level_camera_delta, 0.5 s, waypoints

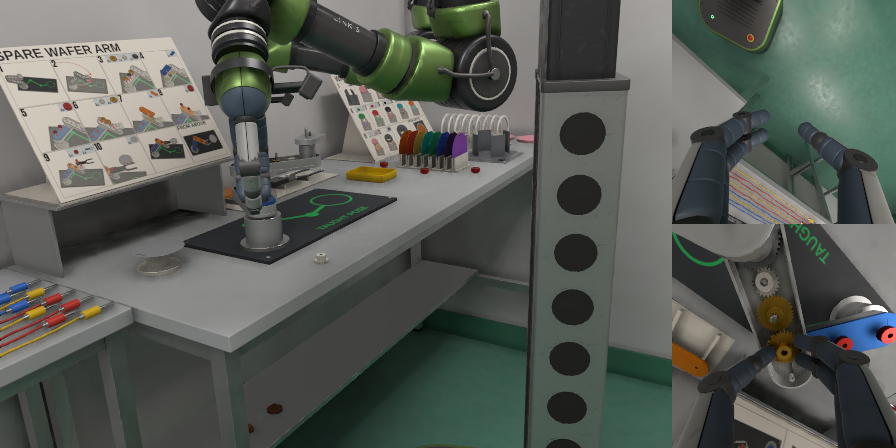R -180 251 1312, 0 100 0, 18 0 -98, 20, tips 0 -18 145, 12 19 147, -12 19 147. L -103 174 685, 0 100 1, 12 1 -99, 31, tips 0 25 145, 12 -24 146, -12 -24 146. Base. Camera 403, -2 30 95, 100 6 0

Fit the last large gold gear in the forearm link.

R500499500500500500515t500491500i500506500m500505500 L500500500500500500499t500500500i500500500m500499500 B500500500
